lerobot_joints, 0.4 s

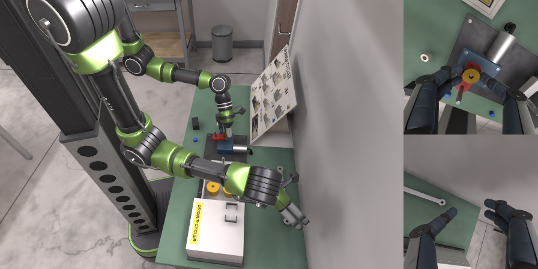R joints 38 -2 105 28 -97 32, 482 -455 195, 54 -32 -78, 12 -88 45, 48, tips 0 -33 145, 12 32 147, -12 32 147. L joints -29 -4 90 35 -67 115, 390 -17 79, -1 3 -100, 6 -100 -3, 29, tips 0 24 145, 12 -23 146, -12 -23 146. Torso joints 824. Base. Camera 224 -687 901, 6 64 -76, 98 -18 -8
{"right_j1.pos": 38.0, "right_j2.pos": -2.3, "right_j3.pos": 104.7, "right_j4.pos": 27.8, "right_j5.pos": -96.9, "right_j6.pos": 32.4, "right_grip.pos": 38, "right_thumb_x.pos": 0.0, "right_thumb_y.pos": -33.1, "right_thumb_z.pos": 145.1, "right_index_x.pos": 11.5, "right_index_y.pos": 32.3, "right_index_z.pos": 146.5, "right_middle_x.pos": -11.5, "right_middle_y.pos": 32.3, "right_middle_z.pos": 146.6, "left_j1.pos": -29.4, "left_j2.pos": -3.9, "left_j3.pos": 90.2, "left_j4.pos": 34.6, "left_j5.pos": -67.3, "left_j6.pos": 115.0, "left_grip.pos": 23, "left_thumb_x.pos": 0.0, "left_thumb_y.pos": 23.7, "left_thumb_z.pos": 144.8, "left_index_x.pos": 11.5, "left_index_y.pos": -22.9, "left_index_z.pos": 146.2, "left_middle_x.pos": -11.5, "left_middle_y.pos": -22.9, "left_middle_z.pos": 146.4, "t1.pos": 824.3, "forward.pos": 0.0, "left.pos": 0.0, "turn_left.pos": 0.0}

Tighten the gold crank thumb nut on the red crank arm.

{"right_j1.pos": 37.9, "right_j2.pos": -2.3, "right_j3.pos": 104.6, "right_j4.pos": 27.7, "right_j5.pos": -96.9, "right_j6.pos": 32.4, "right_grip.pos": 39, "right_thumb_x.pos": 0.0, "right_thumb_y.pos": -33.4, "right_thumb_z.pos": 145.1, "right_index_x.pos": 11.5, "right_index_y.pos": 32.5, "right_index_z.pos": 146.5, "right_middle_x.pos": -11.5, "right_middle_y.pos": 32.1, "right_middle_z.pos": 146.6, "left_j1.pos": -33.4, "left_j2.pos": -7.6, "left_j3.pos": 93.9, "left_j4.pos": 19.6, "left_j5.pos": -50.6, "left_j6.pos": 148.4, "left_grip.pos": 24, "left_thumb_x.pos": 0.0, "left_thumb_y.pos": 24.5, "left_thumb_z.pos": 144.8, "left_index_x.pos": 11.5, "left_index_y.pos": -22.7, "left_index_z.pos": 146.1, "left_middle_x.pos": -11.5, "left_middle_y.pos": -23.3, "left_middle_z.pos": 146.3, "t1.pos": 824.3, "forward.pos": -0.1, "left.pos": 0.1, "turn_left.pos": 0.0}
